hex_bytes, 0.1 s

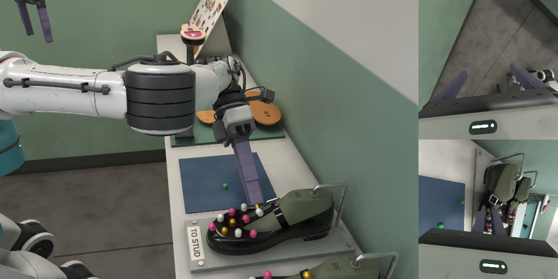R 86 459 502, 24 70 -68, 6 -71 -70, 16. L -621 383 1285, 0 100 0, 77 0 -64, 128. Camera 522, 0 55 84, 100 0 0

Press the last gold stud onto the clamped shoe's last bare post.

8107DB79581C802807D63800800800800800800000
